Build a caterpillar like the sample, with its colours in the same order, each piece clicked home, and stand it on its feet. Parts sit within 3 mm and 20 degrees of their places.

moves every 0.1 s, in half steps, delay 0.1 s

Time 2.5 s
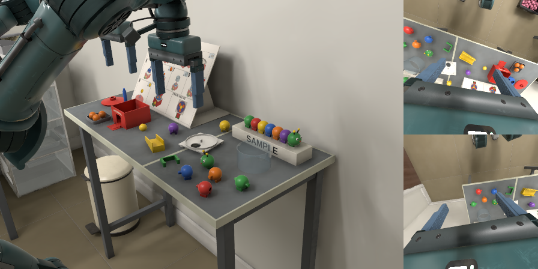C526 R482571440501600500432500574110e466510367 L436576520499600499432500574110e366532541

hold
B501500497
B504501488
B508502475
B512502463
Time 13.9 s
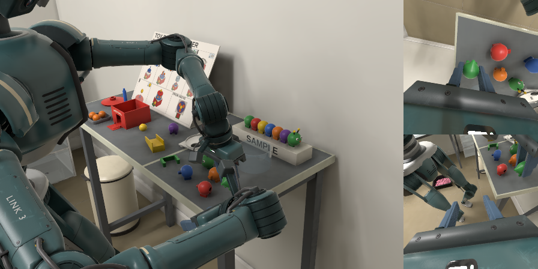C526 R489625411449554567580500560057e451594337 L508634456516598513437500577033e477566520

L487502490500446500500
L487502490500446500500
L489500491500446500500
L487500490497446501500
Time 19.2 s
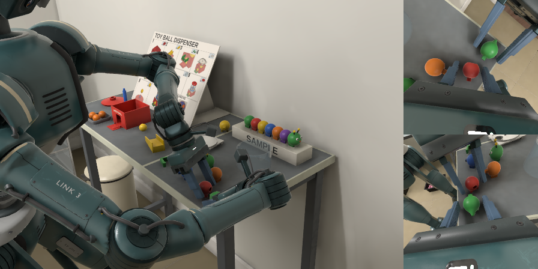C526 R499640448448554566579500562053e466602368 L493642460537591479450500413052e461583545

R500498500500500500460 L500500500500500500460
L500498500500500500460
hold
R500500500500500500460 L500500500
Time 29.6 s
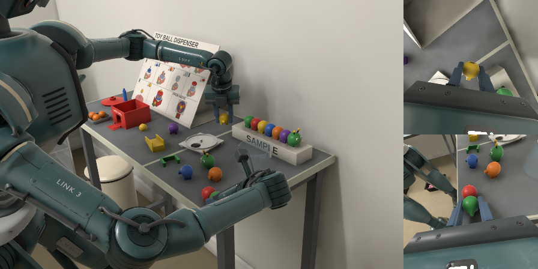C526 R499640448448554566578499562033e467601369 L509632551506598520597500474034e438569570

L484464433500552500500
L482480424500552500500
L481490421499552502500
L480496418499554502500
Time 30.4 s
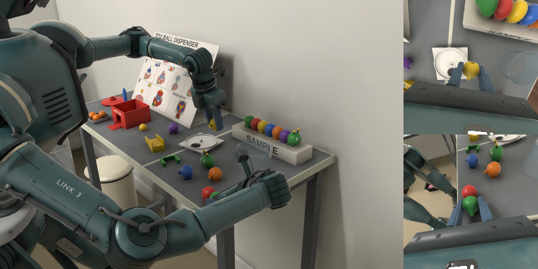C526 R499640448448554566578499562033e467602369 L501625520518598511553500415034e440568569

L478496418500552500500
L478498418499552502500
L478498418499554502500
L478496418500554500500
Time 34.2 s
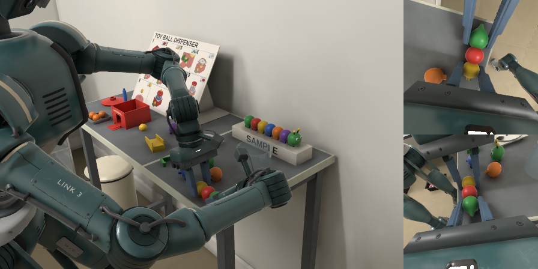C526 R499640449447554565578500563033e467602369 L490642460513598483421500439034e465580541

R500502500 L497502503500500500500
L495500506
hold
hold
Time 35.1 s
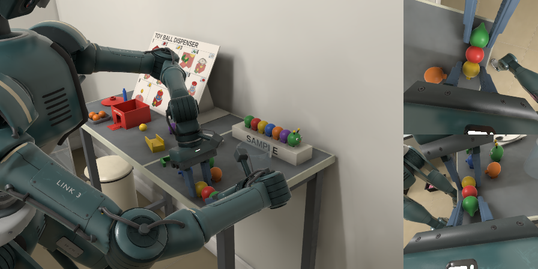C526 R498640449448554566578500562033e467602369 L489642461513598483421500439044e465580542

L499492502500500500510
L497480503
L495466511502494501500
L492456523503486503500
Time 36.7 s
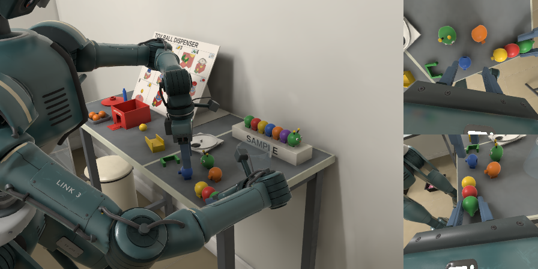C526 R499640449448554566578500562033e467602369 L481629479503600500504500400056e459575551

L495508511501484503500
hold
L500502500
L500500500500500500500
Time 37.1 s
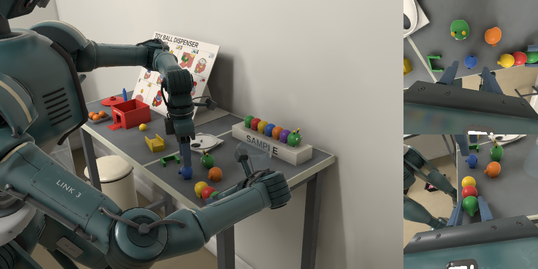C526 R499640449448554566578500562033e467602369 L479631482500600500519500402056e457575553

hold
L500508500
L500522500
L500536500
L502544501
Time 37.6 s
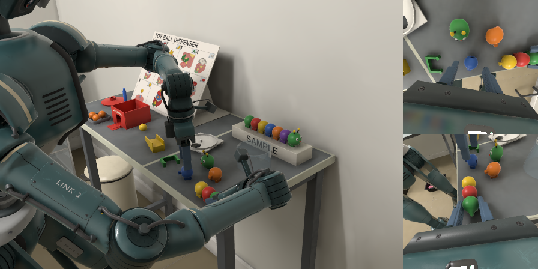C526 R499640448448554566578500562033e467602369 L479635482500600500519500402056e457577553

L500544500e496514500
L500532500e498506499
L500518500
hold
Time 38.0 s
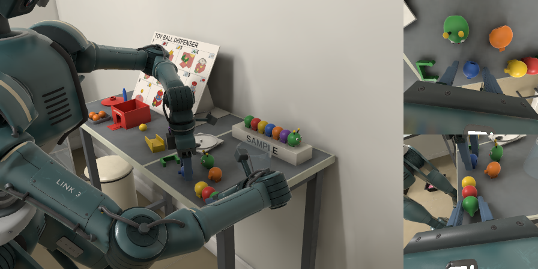C526 R499640448448554566578500562033e467601369 L479642482500600500519500402056e456579553

hold
L500500500498500499460
L500500500498500499460
L500500500500500500460
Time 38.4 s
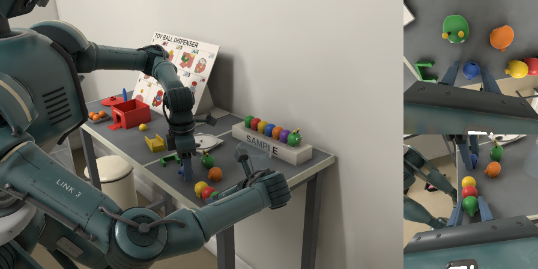C526 R499640448448554566578500562033e467601369 L479642482500600500519499402047e456580553

L500500500500500500460
L500500500500500500465
hold
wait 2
L501486498
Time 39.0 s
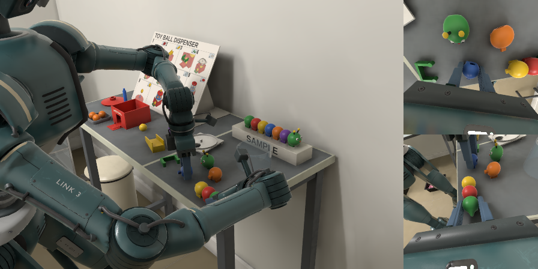C526 R499640448448554566578500562033e467601369 L479642482500600500519500402034e456580553

L502472495500502500500
L504472486500516500500
L505482480502532501500
L505492480502544501500
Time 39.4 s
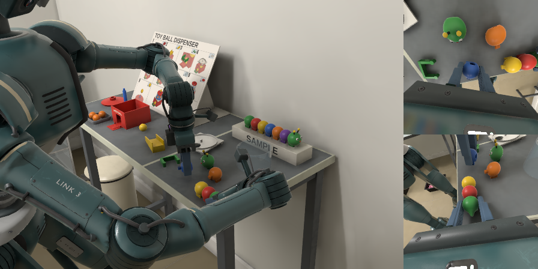C526 R499640448448554566578500562033e467601369 L480637480500600500511500401034e459578551

L504500482500550500500
L502502486498552499500
L503504484498552499500
L503504484500550500500
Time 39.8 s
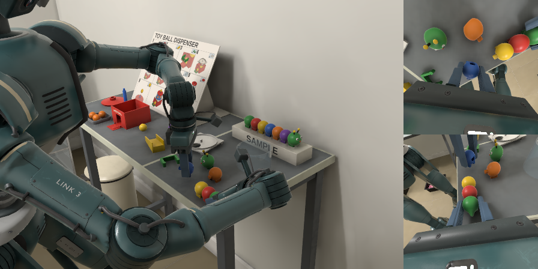C526 R499640448448554566578500562033e467601369 L480637476500600499473499404034e461577548

L503506484500550500500
L502508486500552500500
L504508486500552500500
L504510486500550500500
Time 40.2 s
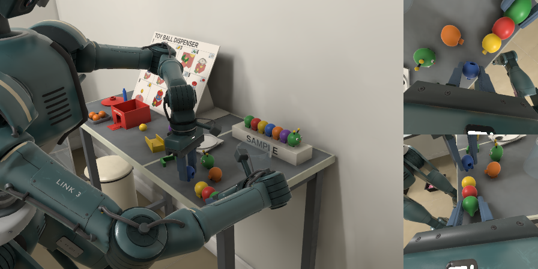C526 R499640448448554566578500562033e467601369 L481638474500600499443499418034e463577546

L503512488500546500500
L504516491501530498500
L506518492
L502514495
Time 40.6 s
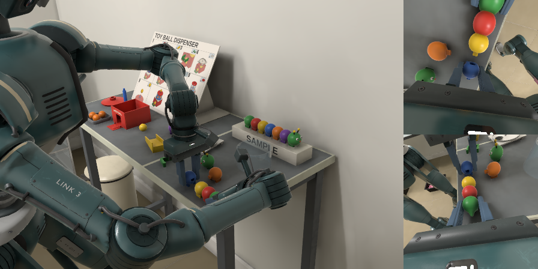C526 R499640448448554566578500562033e467601369 L482641471500600499419500441034e465578543

hold
hold
L502502495499502502500
L508502488
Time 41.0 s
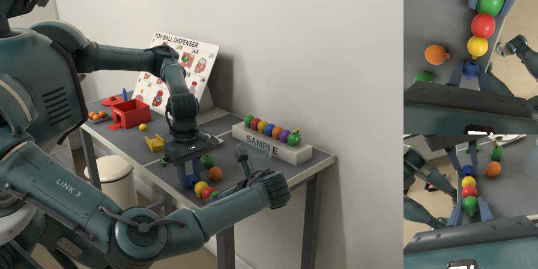C526 R499640448448554566578500562033e467601369 L482642470500600499419500441034e465578543

L510502487
L510502487
L508502488
R500502500 L508502488
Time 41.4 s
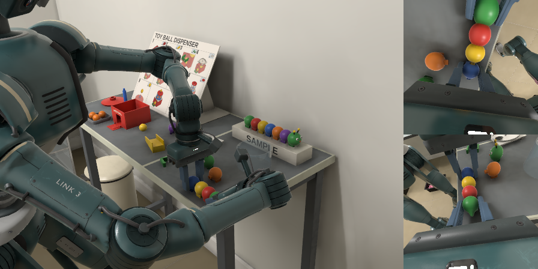C526 R499640448448554566578500562033e467601369 L484642467499600499419499442034e466578540

R495502506500498500500 L509500489499500497500e507496490
R490500513502496501500 L509498489497502497500e506494492
R484500521504496502500 L512496483495502496500
R479500528505494502500 L515494481494500495500
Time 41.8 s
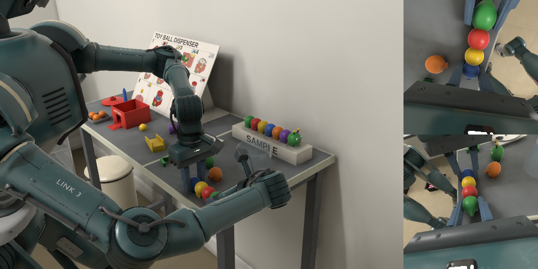C526 R499640448447554566578500563033e467601369 L485642466500600499419499442034e467578539

R477498531 L514494478493502492500
R473498534505494502500 L515492476
hold
L518492475
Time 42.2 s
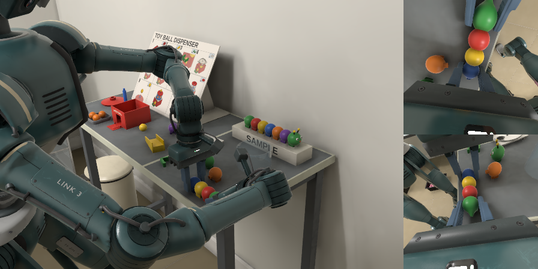C526 R498640449447555565577500564033e467601369 L485642466500600500419500442034e467578538

hold
hold
R484500526505498502500 L513496482494502495500
R491500516504500502500 L509498489495502498500
R497502507502502501500 L505500494496502498500
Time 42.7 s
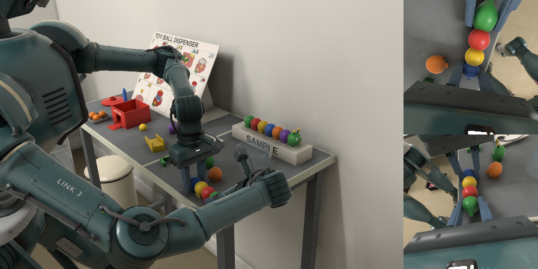C526 R498640448447554565577500564033e467601369 L485642466500600500419500442034e467578538

R501502503500504500500 L501502498498500499500
R502502501 L497502503500500500500
L495502506
hold
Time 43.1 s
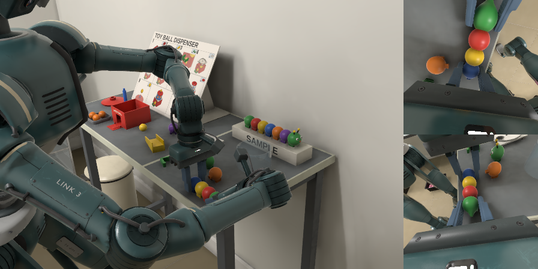C526 R498640448447554565578500563033e467601369 L485642466500600499418500442034e467578539

hold
L496500505
hold
L497502503499500502512
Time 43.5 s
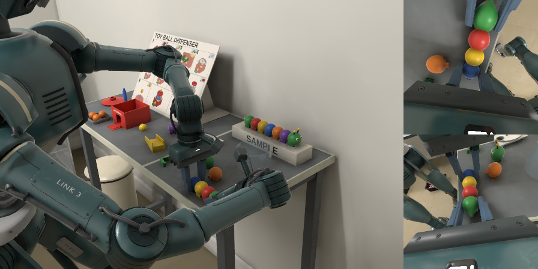C526 R498640449447554565578500563033e467602369 L485642467500600499418500442034e467578539

hold
hold
hold
L499496502500500500510
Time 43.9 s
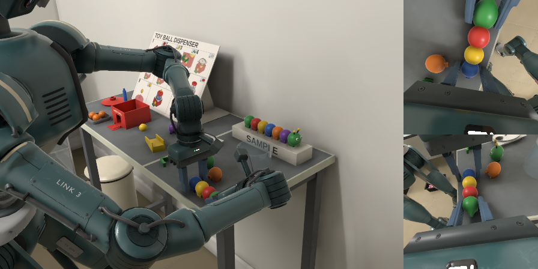C526 R499640449448554566578500562033e467602369 L485642467500600499418499442046e467578540

L499484502
L502472501500498500500
L509460504500490500500
L516456509500480500500
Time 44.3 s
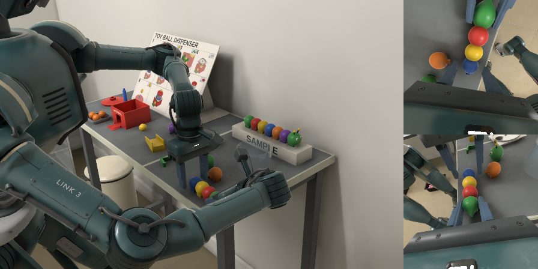C526 R499640449448554566578500562033e467602369 L485638467500600499419499441056e467576540

L517468512502466501500
L513484510502454501500
L512492508500448500500
L512494508500448500500
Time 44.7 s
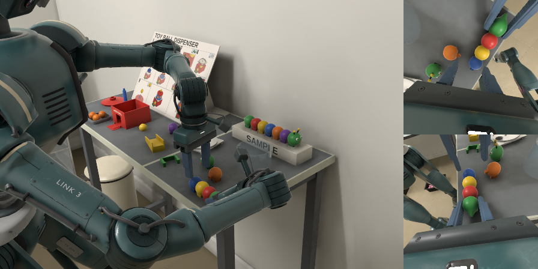C526 R499640449448554566578500562033e467602369 L488632470500600499442499418056e467574542

L514494508500448500500
L513494510500450500500
L513496510500448500500
L514496508500448500500e498498504
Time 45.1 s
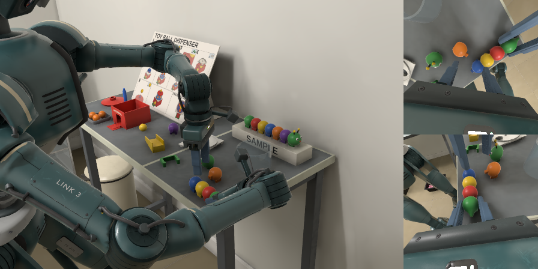C526 R499640449448554566578500562033e467602369 L491631472500600500473500404056e466574542

L514496508500448500500e498496504
L514496508500448500500e498498505
L513498510500448500500e498500504
L515498511500450500500
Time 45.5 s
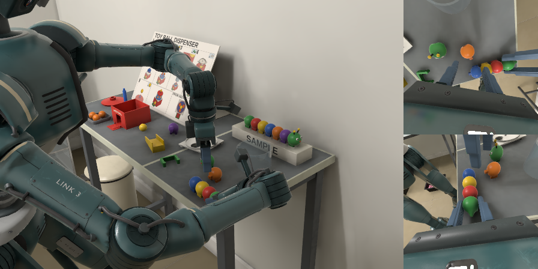C526 R499640449448554566578500562033e467601369 L493630474500600500513500401056e466574543

L516498509500450500500
L514498508499448502500
L514498508500448500500
L513500510500450500500
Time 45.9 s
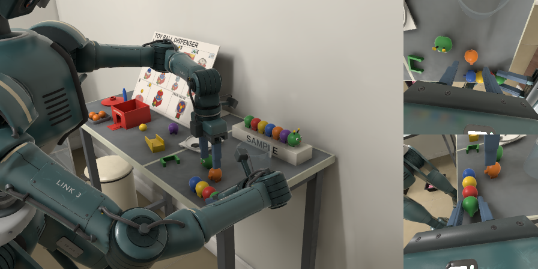C526 R499640449448554566578500562033e467602369 L497629476500600500554500416056e465574544

L512506508500462500500
L508508506500476500500
L504506502
L502502501
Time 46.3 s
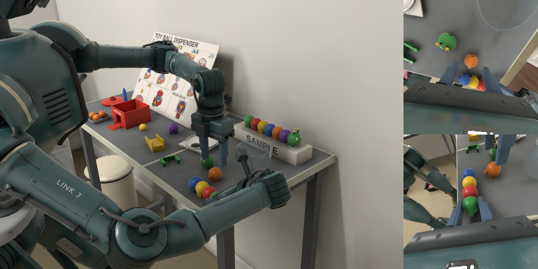C526 R499640449448554566578500562033e467602369 L499630477500600500569500428056e465575544

L500500500500500500500
L500500500
L500502500
L501514498
L501530498
L500542500
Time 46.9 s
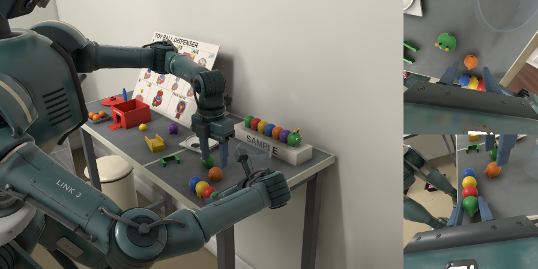C526 R499640449448554566578500562033e467602369 L499632477500600500570500428056e465576544

L500546500
L500540500
L501524498
L500512500
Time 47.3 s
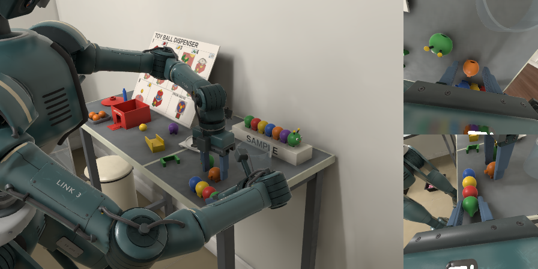C526 R499640449448554566578500562033e467602369 L499641477500600500570500428056e464580543

hold
hold
L500500500500500500460
L500500500500500500460
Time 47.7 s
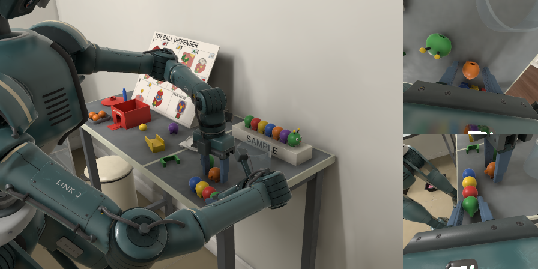C526 R499640449448554566578500562033e467602369 L499642477500600500569500428056e464581543

L500500500500500500460
L500500500500500500460
L500500500500500500464
hold
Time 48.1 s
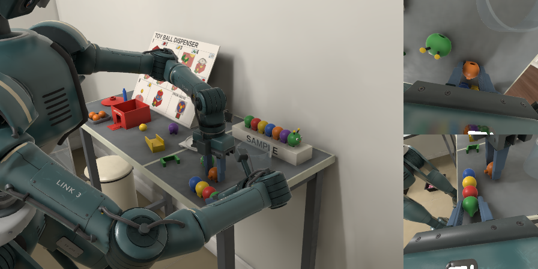C526 R499640449448554566578500562033e467602369 L499642477500600500569500428034e464581543

hold
hold
L500484500
L498470499500502500500
L494466499500516500500
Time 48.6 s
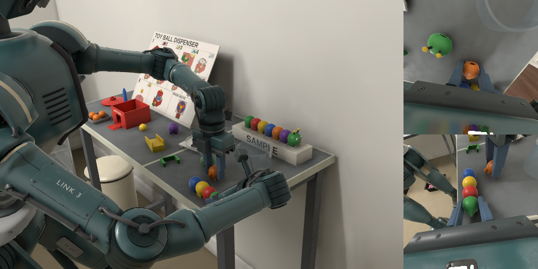C526 R499640449448554566578500562033e467602369 L498639477500600500569500428034e464579543

L487470500500532500500
L482476501500544500500
L479486502500550500500
L477494503500552500500
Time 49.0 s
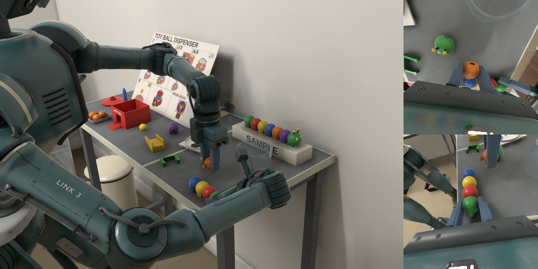C526 R499640449448554566578500562033e467602369 L495634477500600500549500413034e464577545

L475496502500552500500
L476498500502552501500e498486508
L475500502502552501500
L475502502500552500500
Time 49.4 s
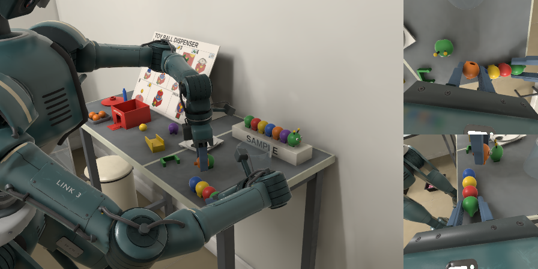C526 R499640449448554566578500562033e467602369 L490633477500600500511500401034e463575547

L475504502500552500500
L476504500500552500500
L476506500500552500500
L476508500500552500500
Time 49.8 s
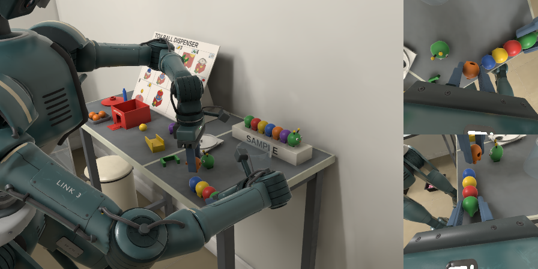C526 R499640449448554566578500562033e467602369 L484634478500600500471500404034e462574549

L478510501500552500500
L478514499502552501500
L481518498502550501500
L486522498500550500500
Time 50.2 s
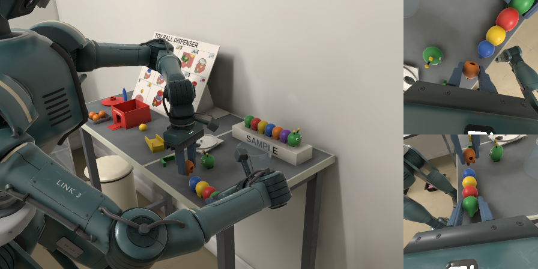C526 R499640449448554566578500562033e467602369 L480636478500600500437500422034e461574550

L493524497500548500500
L499524497500530500500
L502522496
L501514498
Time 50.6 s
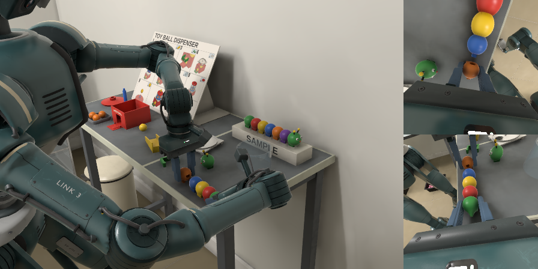C526 R499640449448554566578500562033e467602369 L478641477500600500418500443034e461576549

hold
hold
L505504494500500500500
L509502489500502500500
L510502487
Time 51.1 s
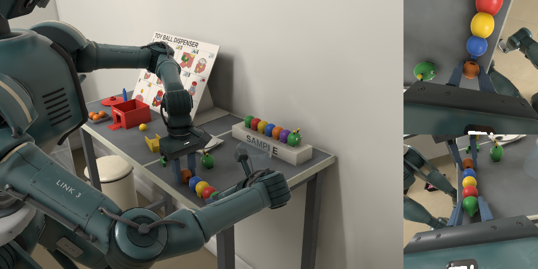C526 R499640449448554566578500562033e467602369 L479642476500600500417500444034e462577548

L510502487
L510502487
R500502500 L509502489
R495502506502498501500 L509500489498500499500
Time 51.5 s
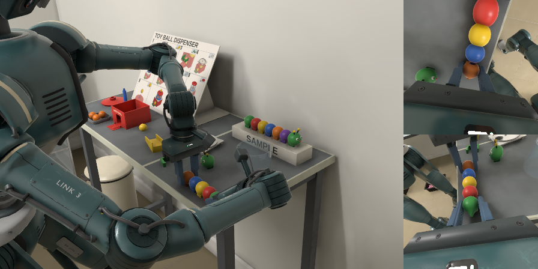C526 R499640448448554566578500562033e467602369 L481642474500600500417500444034e463577546

R491500516 L508498488497500497500
R486500522504496502500 L509496484495500496500
R480498528505494502500 L512496479494500495500
R477498531505494502500 L513494475492498494500
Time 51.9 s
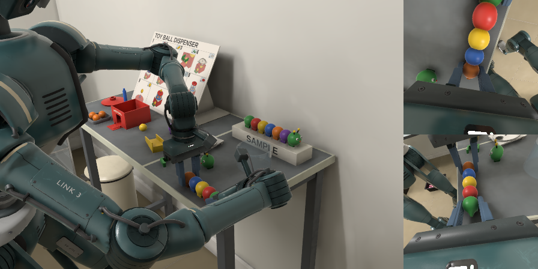C526 R499640449447554566578500563033e467602369 L481642473500600500417500444034e464577545

R476498533 L514494474
R475498535 L514494474
hold
hold
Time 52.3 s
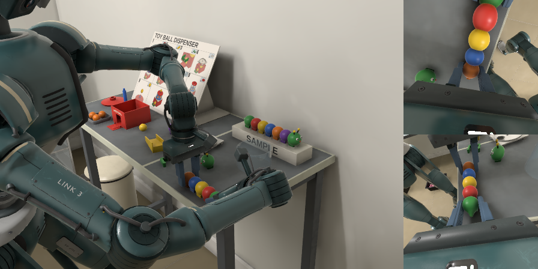C526 R498640449447555565577500564033e467601369 L481642473500600500418500442034e464577545

R482498525505498502500 L511496481494502495500
R489500515504500502500 L508498486495502498500e503492497
R497502507502502501500 L505500494496502498500
R502502501500504500500 L503502499498502499500
R502502501 L498502504500500500500
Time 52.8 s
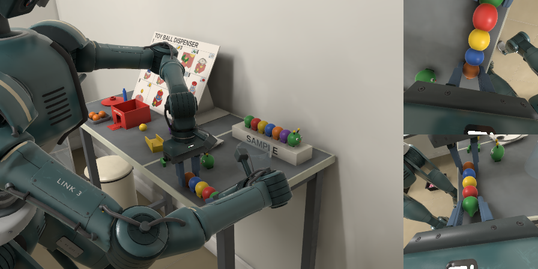C526 R499640448447554565578500563033e467601369 L481642473500600500418500443034e464576544

L495502506
hold
hold
R503502497
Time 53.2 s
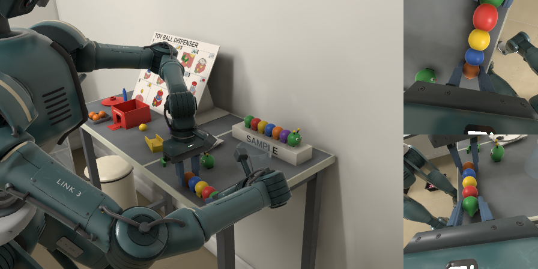C526 R498640449447554565578500563033e467601369 L481642473500600500418500443034e464576545

hold
L496502505500500500512
hold
L499500502
hold
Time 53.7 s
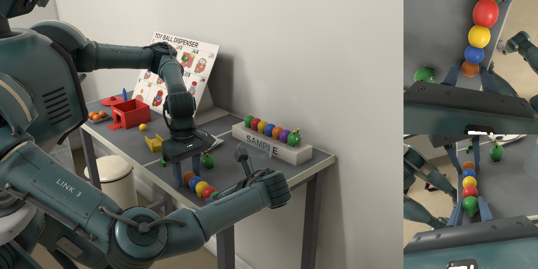C526 R499640449448554566578500562033e467601369 L480642474500600500418500443046e463576546

L502496501500500500510
L501480503
L499464506500498500500
L496458529500486500500
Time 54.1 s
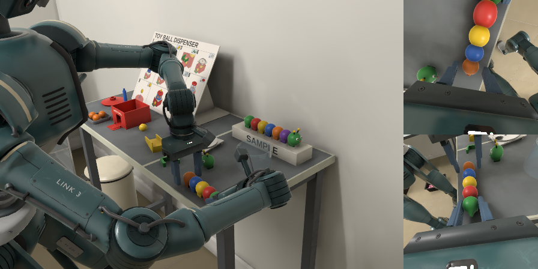C526 R499640449448554566578500562033e467601369 L480639474501600500418500442056e463575546

L490460550499472502500
L489472563499458502500
L491484564500448500500
L490494566502444501500
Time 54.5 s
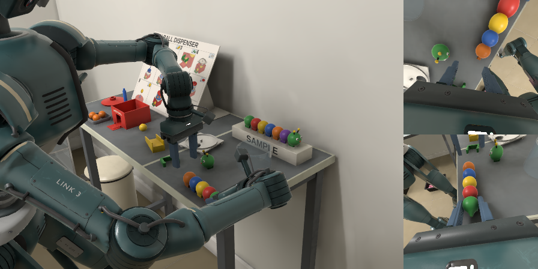C526 R499640448448554566578500562033e467601369 L478632485500600499434500424056e457571555

L487496567499442502500
L487498567499444502500
L490498566500444500500
L491498564500444500500
